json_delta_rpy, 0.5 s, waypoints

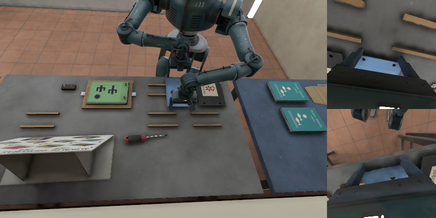R 315 66 884, 2 0 -100, -44 90 0, 100. L 520 165 885, -2 0 -100, 44 -90 -1, 100. Base. Camera 976 211 1583, -50 -15 -85, -40 91 7

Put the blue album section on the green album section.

{"right": {"position": {"x": 6.0, "y": 3.0, "z": 0.6}, "rotation": {"roll": 0.0, "pitch": -0.3, "yaw": -0.2}}, "left": {"position": {"x": -6.2, "y": -2.6, "z": -0.8}}, "base": {"forward": 0.0, "left": -0.1, "turn_left": 0.0}}
